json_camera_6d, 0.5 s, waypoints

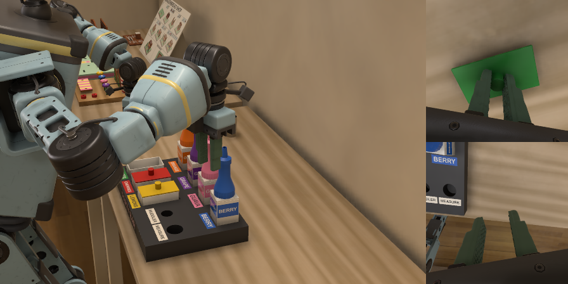R -8 38 1167, 1 90 43, 63 33 -71, 31. L -263 -52 1986, 0 90 44, 26 -43 87, 16. Base. Camera 829, -1 -90 -43
{"right": {"position": [-0.008, 0.038, 1.167], "rotation": [0.778, -0.277, 0.564, 0.628, 0.328, -0.705], "gripper": 0.031}, "left": {"position": [-0.263, -0.052, 1.986], "rotation": [-0.967, -0.112, 0.229, 0.255, -0.430, 0.866], "gripper": 0.016}, "base": [0.000, 0.000, 0.000]}

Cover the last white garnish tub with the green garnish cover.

{"right": {"position": [-0.008, 0.038, 1.167], "rotation": [0.778, -0.277, 0.564, 0.628, 0.328, -0.705], "gripper": 0.031}, "left": {"position": [-0.254, -0.063, 1.930], "rotation": [-0.913, -0.176, 0.368, 0.408, -0.402, 0.820], "gripper": 0.011}, "base": [0.000, 0.000, 0.000]}
